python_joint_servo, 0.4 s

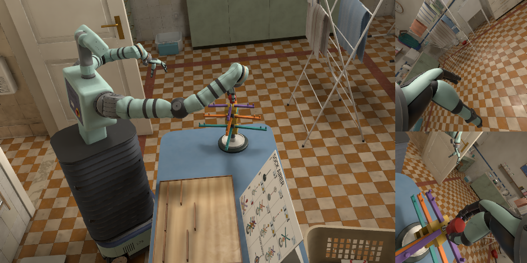R joints 76 64 -18 44 143 -135 -19, 571 -442 287, 2 -1 -100, 35 94 0, 30, tips 12 16 104, 20 58 106, 5 58 106. L joints 49 65 -33 122 80 -101 88, 506 241 150, 0 0 -100, -100 0 0, 81, tips 13 10 103, 18 -89 104, 3 -90 105. Torso joints 223. Base. Camera -260 -1679 1256, 36 71 -61, 85 -52 -10
right.servo_j([1.321, 1.120, -0.317, 0.767, 2.494, -2.356, -0.332])
right.gripper.move(0.030)
right.move_thumb(0.012, 0.016, 0.104)
right.move_index(0.020, 0.058, 0.106)
right.move_middle(0.005, 0.058, 0.106)
left.servo_j([0.860, 1.140, -0.571, 2.129, 1.403, -1.767, 1.538])
left.gripper.move(0.081)
left.move_thumb(0.013, 0.010, 0.103)
left.move_index(0.018, -0.089, 0.104)
left.move_middle(0.003, -0.090, 0.105)
torso.move(0.223)
base.move(0.000, 0.000, 0.000)

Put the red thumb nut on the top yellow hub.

right.servo_j([1.277, 1.127, -0.310, 0.831, 2.509, -2.332, -0.307])
right.gripper.move(0.014)
right.move_thumb(0.013, 0.026, 0.103)
right.move_index(0.019, 0.053, 0.105)
right.move_middle(0.005, 0.052, 0.103)
